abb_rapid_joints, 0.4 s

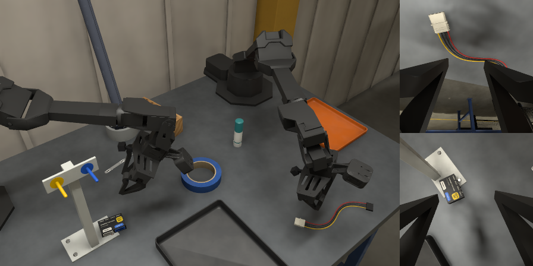R joints 57 36 63 -5 114 1, 295 -133 117, -23 -51 -83, -84 54 -10, 66. L joints 30 49 43 -15 82 50, 593 223 73, 22 18 -96, -34 94 10, 42. Camera 866 -344 777, -60 45 -66, 60 80 0
T_ROB_R: MoveAbsJ [57.4,36.5,62.6,-5.0,114.3,1.0], vmax, fine, tool0;
T_ROB_R: g_MoveTo 66.0;
T_ROB_L: MoveAbsJ [30.1,49.0,43.3,-15.4,82.3,50.5], vmax, fine, tool0;
T_ROB_L: g_MoveTo 42.0;

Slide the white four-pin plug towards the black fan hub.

T_ROB_R: MoveAbsJ [56.9,43.0,62.2,-10.1,115.1,-12.4], vmax, fine, tool0;
T_ROB_L: MoveAbsJ [33.4,53.2,38.6,-17.1,83.4,64.4], vmax, fine, tool0;
T_ROB_L: g_MoveTo 42.2;
